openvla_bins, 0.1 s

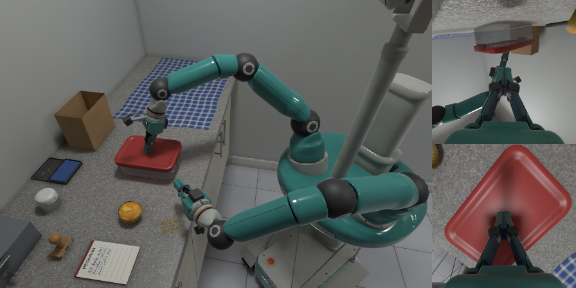R -246 17 982, -30 82 49, -55 -56 62, 0. L -117 127 850, -56 -44 70, -83 27 -50, 0. Camera 759, 0 -74 -67

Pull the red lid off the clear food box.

139 130 126 128 128 128 0 128 128 128 128 128 128 0
